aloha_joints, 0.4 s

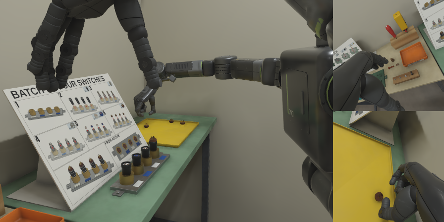R joints 99 60 -98 51 129 -70 -69, 575 -469 53, 0 1 -100, 61 80 0, 18, tips 17 24 107, 17 70 107, 6 44 74, -10 40 66, -22 39 59. L joints 109 71 -56 107 85 -102 33, 440 369 311, 0 0 -100, -100 0 0, 96, tips 15 12 123, 21 -106 124, 4 -106 125, -13 -107 122, -28 -104 102. Torso joints 212. Base. Camera 325 672 343, 13 -97 -22, -99 -13 -2
[1.903, 1.242, -0.983, 1.861, 1.488, -1.775, 0.572, 1.00, 0.015, 0.012, 0.123, 0.021, -0.106, 0.124, 0.004, -0.106, 0.125, -0.013, -0.107, 0.122, -0.028, -0.104, 0.102, 1.724, 1.041, -1.704, 0.890, 2.252, -1.224, -1.204, 0.19, 0.017, 0.024, 0.107, 0.017, 0.070, 0.107, 0.006, 0.044, 0.074, -0.010, 0.040, 0.066, -0.022, 0.039, 0.059, 0.212, 0.000, 0.000, 0.000]

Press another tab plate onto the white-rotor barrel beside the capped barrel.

[1.903, 1.242, -0.983, 1.862, 1.489, -1.776, 0.572, 1.00, 0.015, 0.012, 0.123, 0.021, -0.106, 0.124, 0.004, -0.106, 0.125, -0.013, -0.107, 0.122, -0.028, -0.104, 0.102, 1.654, 1.024, -1.683, 0.843, 2.267, -1.196, -1.261, 0.18, 0.017, 0.024, 0.107, 0.017, 0.070, 0.107, 0.006, 0.044, 0.074, -0.010, 0.040, 0.065, -0.021, 0.039, 0.059, 0.212, 0.000, 0.000, 0.000]
